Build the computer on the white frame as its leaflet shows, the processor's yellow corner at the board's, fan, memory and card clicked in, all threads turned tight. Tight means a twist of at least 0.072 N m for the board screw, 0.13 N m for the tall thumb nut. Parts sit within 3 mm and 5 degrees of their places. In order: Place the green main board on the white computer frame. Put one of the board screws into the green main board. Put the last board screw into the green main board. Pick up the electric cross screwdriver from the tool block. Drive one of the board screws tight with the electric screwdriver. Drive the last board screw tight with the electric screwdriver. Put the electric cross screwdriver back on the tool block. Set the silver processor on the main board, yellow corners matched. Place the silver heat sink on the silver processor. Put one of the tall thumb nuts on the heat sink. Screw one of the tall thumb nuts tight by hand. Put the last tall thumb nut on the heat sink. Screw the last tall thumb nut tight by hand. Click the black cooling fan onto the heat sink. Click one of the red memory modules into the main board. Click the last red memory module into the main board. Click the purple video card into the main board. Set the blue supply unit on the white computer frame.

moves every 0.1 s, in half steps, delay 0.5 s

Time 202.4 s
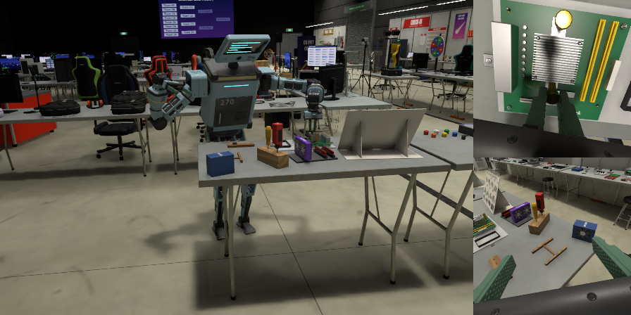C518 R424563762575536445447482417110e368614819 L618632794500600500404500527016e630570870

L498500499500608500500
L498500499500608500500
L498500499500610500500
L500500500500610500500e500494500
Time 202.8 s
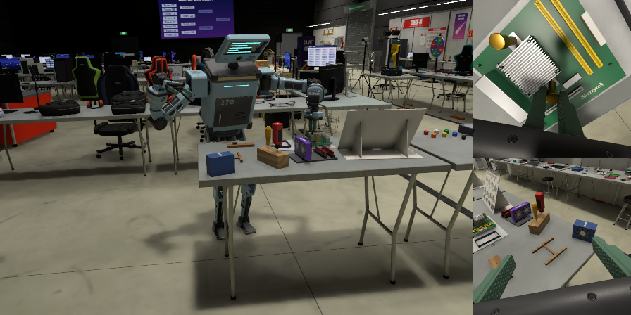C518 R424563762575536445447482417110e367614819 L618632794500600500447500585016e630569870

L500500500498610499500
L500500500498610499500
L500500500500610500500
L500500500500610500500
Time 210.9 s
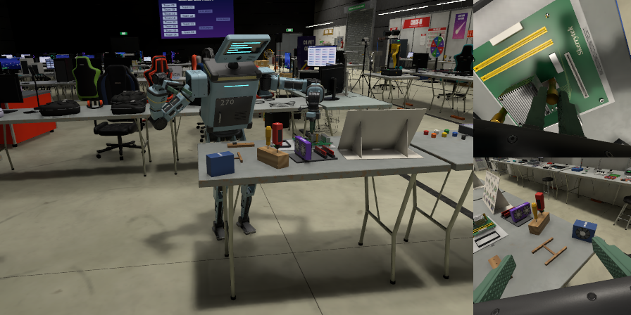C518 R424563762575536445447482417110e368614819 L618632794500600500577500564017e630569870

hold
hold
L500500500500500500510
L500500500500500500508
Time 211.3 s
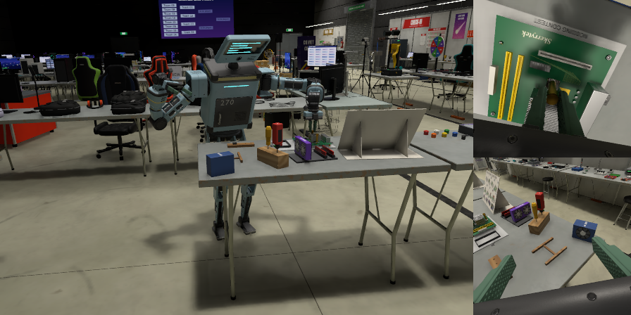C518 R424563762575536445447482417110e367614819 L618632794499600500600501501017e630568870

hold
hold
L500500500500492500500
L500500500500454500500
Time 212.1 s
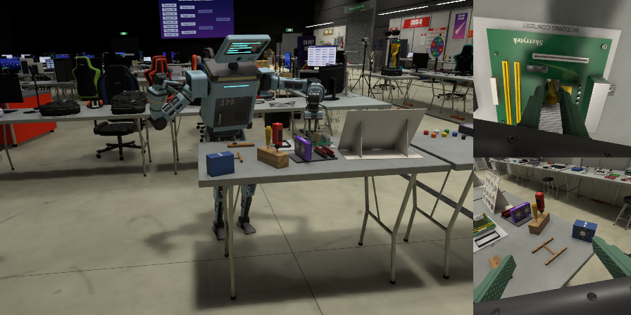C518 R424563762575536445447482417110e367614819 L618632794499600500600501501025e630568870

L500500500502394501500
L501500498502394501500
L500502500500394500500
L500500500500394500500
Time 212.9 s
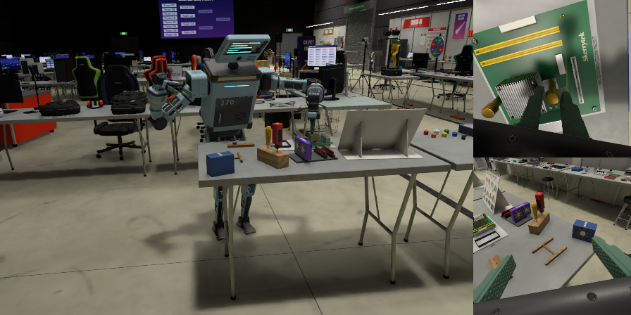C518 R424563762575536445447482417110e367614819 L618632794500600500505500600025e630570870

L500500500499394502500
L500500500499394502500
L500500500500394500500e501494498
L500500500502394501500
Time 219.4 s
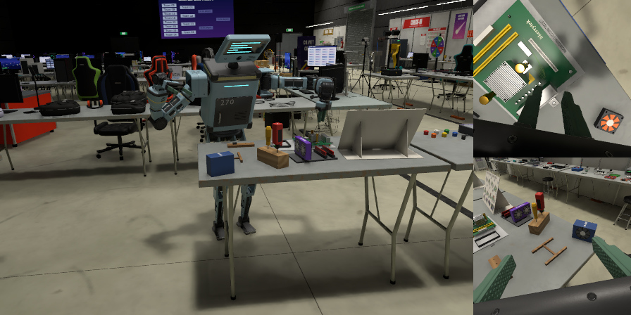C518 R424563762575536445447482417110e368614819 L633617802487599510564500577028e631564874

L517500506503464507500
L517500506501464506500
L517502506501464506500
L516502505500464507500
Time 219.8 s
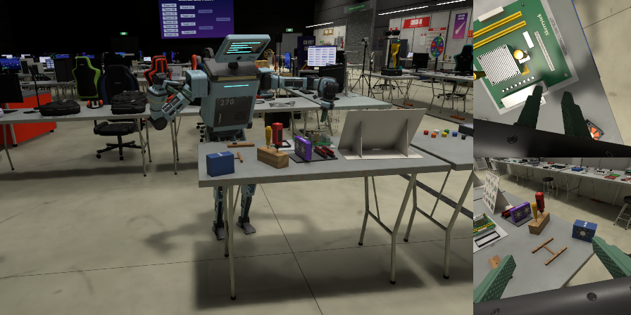C518 R424563762575536445447482417110e368614819 L636617804480598508540500592028e631565875

L516500505500464507500
L516500505500464507500e501492517
L516502505498464506500
L518502505498464506500
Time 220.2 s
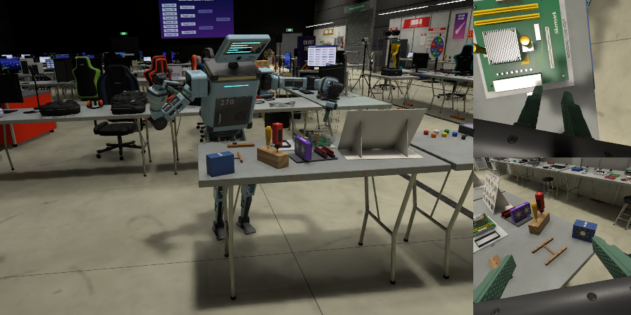C518 R424563762575536445447482417110e368614819 L640617806475597504517500599028e631565878

L518502505498464506500
L518504505498464506500
L517502504497464508500
L517502504496464507500
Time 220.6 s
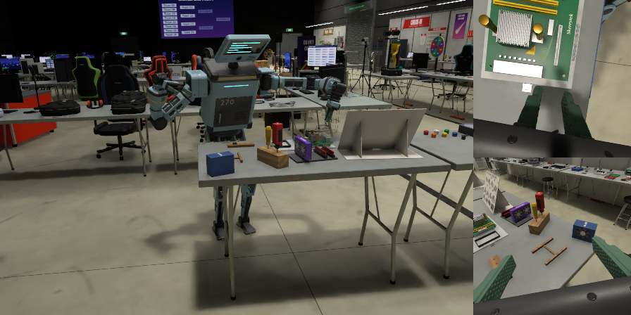C518 R424563762575536445447482417110e367614819 L643618807469595497489500599028e631564881

L518504505497464505500
L518504505497464505500
L518504505496464507500
L518504505494464506500
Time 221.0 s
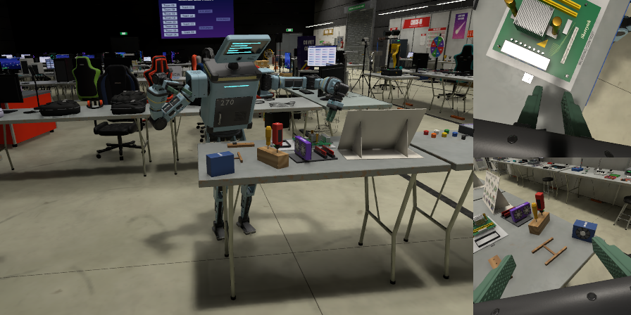C518 R424563762575536444447482417110e367614819 L648618808467593485459500591028e631564885

L520506506495464504500
L521506504495462504500
L519506503495464504500
L521506504495464504500
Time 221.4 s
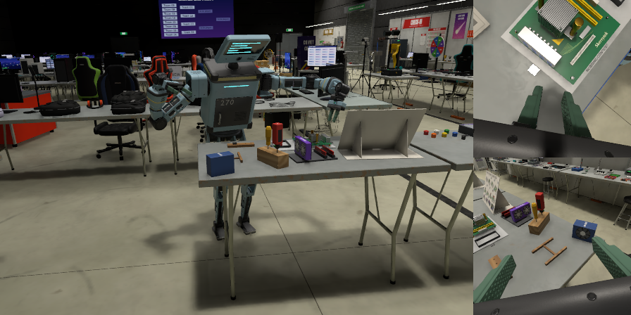C518 R424563762575536445447482417110e367614819 L651619809468591475438500579028e631564891

L521506504493464503500
L522506507493464503500
L522508507493464503500
L523508505493464503500
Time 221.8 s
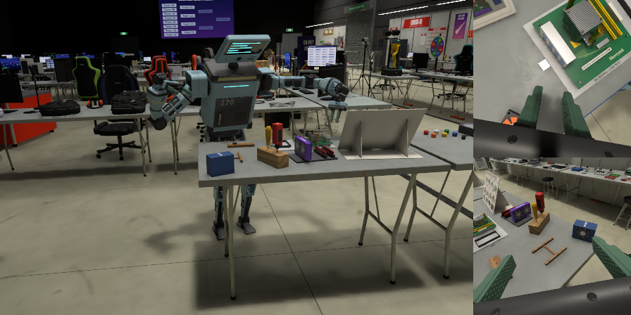C518 R424563762575536445447482417110e367614819 L656620810474589463419500558028e630564897

L523510505492464502500
L523510505493464500500
L523510508493464500500
L524510506493464500500
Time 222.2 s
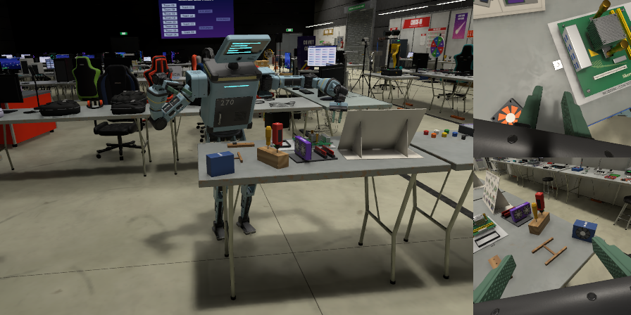C518 R424563762575536445447482417110e367614819 L661622811485586452405500531028e628563902

L526512507493464500500
L525516509493464500500
L525516509494464498500
L527518510494464498500
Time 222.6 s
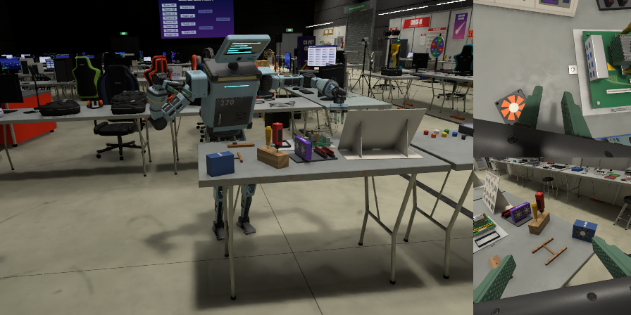C518 R424563762575536445447482417110e367614819 L666624813498584445400500503028e627562907

L530522510494462498500
L528530511494462498500
L528536511492466497500
L527542510495474497500
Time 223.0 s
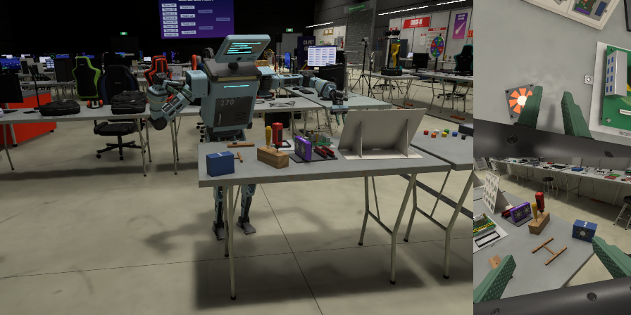C518 R424563762575536445447482417110e367614819 L672627815514581443403500476028e626561910

L522542510498482499500
L513526506
hold
hold
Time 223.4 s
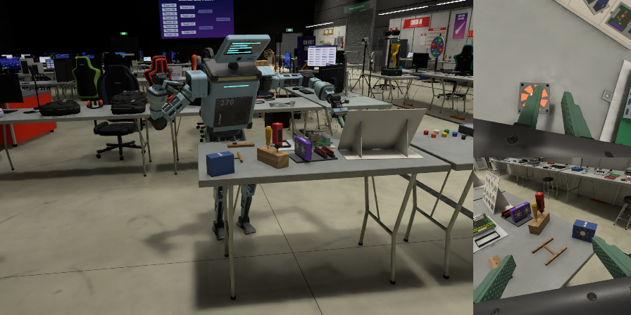C518 R424563762575536445447482417110e367614819 L677632817529578445412500453028e626561910

L499500502
L500500500500500500540
L502502501500500500540
L502504501500498500540
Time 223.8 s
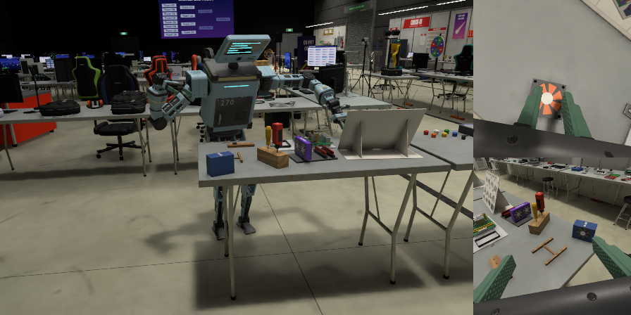C518 R424563762575536445447482417110e367614819 L681639818536577447417500444028e627563908

L502506501500498500531
hold
L502502501
L502506501
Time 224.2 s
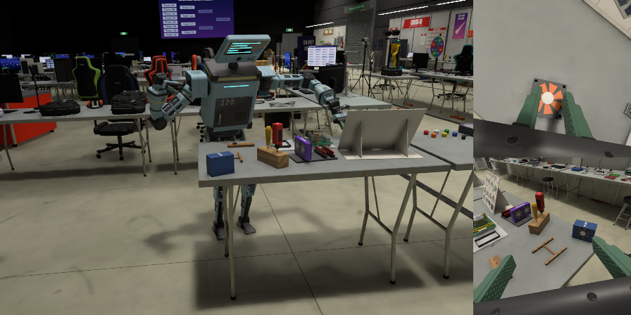C518 R424563762575536445447482417110e367614819 L681639819536577447417500444045e627563908

L503522499
L503536495
L504536493
L503530495
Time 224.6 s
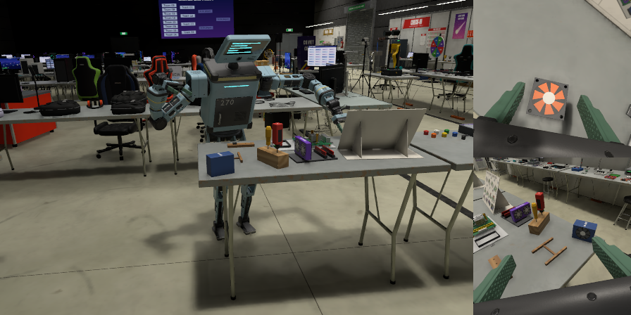C518 R424563762575536445447482417110e367614819 L682640819536577447418500443076e627563908

L502516497
hold
hold
L502500501500500500460
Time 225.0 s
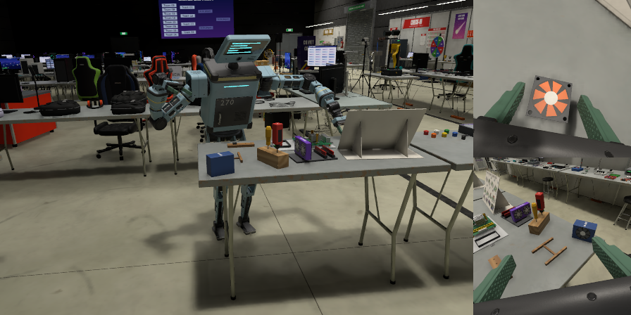C518 R424563762575536445447482417110e367614819 L682646818536577447418500443076e628565904

L502500501500500500460
L500502500500500500460
L500500500500500500460
L500500500500500500490
L500496500500500500490
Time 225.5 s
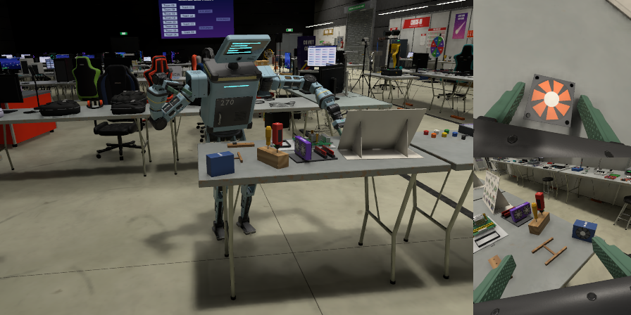C518 R424563762575536445447482417110e367614819 L683648818536577447418500443073e628566903

L500488500500500500490
L500482500
L500478500
L498470499
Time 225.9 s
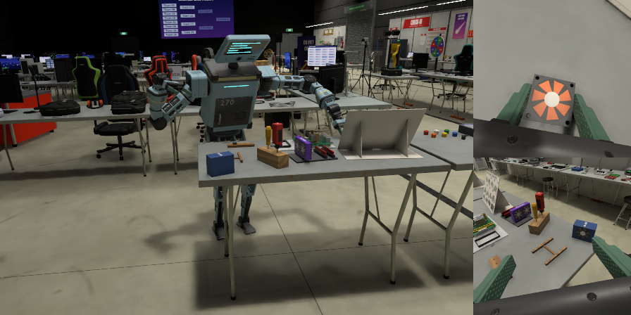C518 R424563762575536445447482417110e367614819 L683648818536577447418500443059e628566903

L498464496
L493452488500504500500
L483444475500508500500
L465442458500512500500
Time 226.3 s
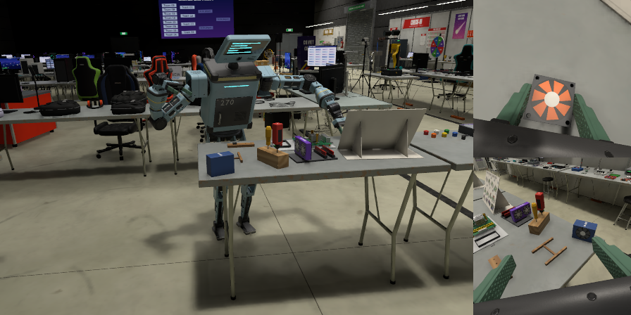C518 R424563762575536445447482417110e367614819 L683645818536577447418500443059e628565905

L447446446500514500500
L432456439500516500500
L425466439500518500500
L420474443500518500500
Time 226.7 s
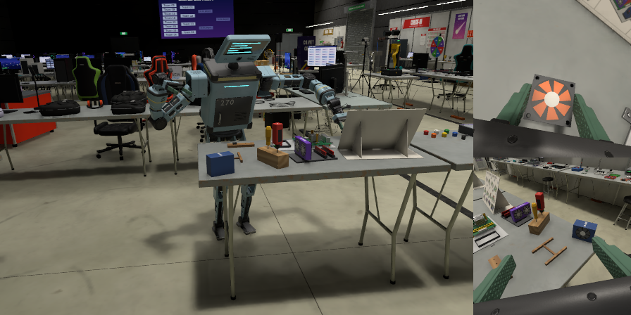C518 R424563762575536444447482417110e367614819 L680634814534577446415500447059e627563907

L416478446500518500500
L412482448500516500500
L410486451500516500500
L408490455500518500500e509504472
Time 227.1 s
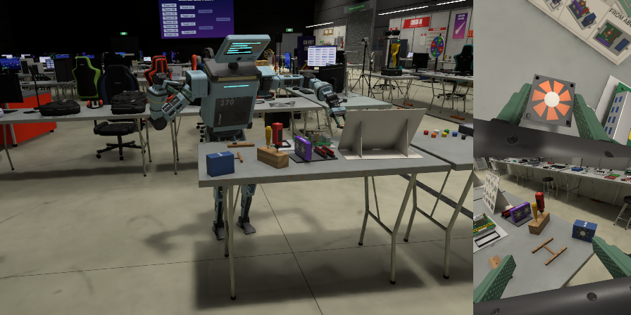C518 R424563762575536444447482417110e367614819 L665625801527577442409500457059e628563905

L407494459499518502500e507500467
L409496465499518502500
L410506473500518500500
L424516482500516500500
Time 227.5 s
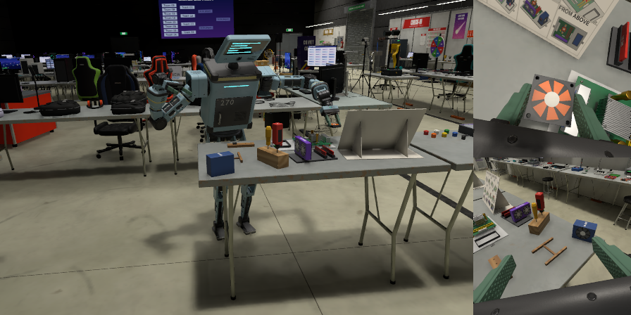C518 R424563762575536445447482417110e367614819 L648621791521577439405500468059e629565900

L440526490500512500500
L464532496500508500500
L484530499
L496520502
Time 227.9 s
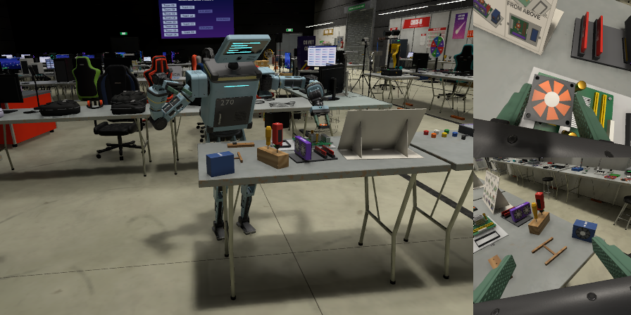C518 R424563762575536445447482417110e367614819 L626621782512576437402500482059e630566893

hold
hold
L500500500
hold
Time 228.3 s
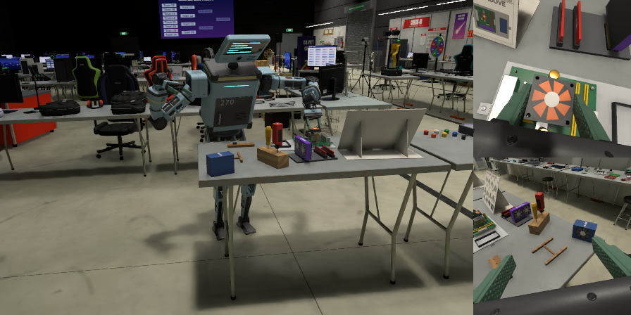C518 R424563762575536445447482417110e367614819 L619628781509577436401500487059e631568890

L503504499
L504508500
L503510499
L500510500497500501500
L500510500
L500510500
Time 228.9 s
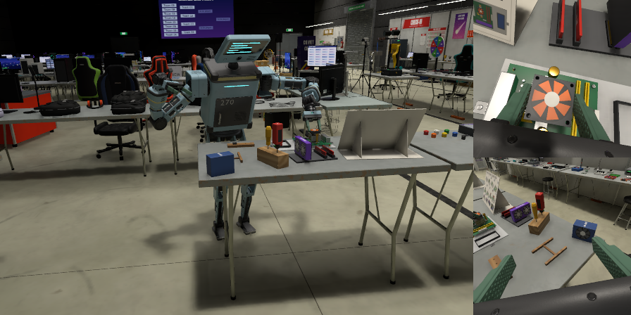C518 R424563762575536445447482417110e367614819 L619628781509577436401500487059e631568890

L500510500
L500510500
L500516500
L500520500
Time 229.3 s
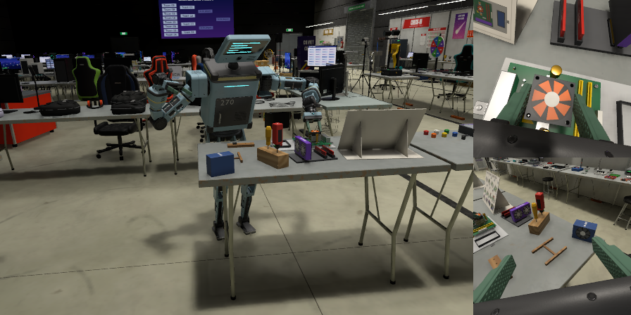C518 R424563762575536445447482417110e367614819 L620631781509576435401500487059e630569890

L500524500
L500528500
hold
L500526500504500500500
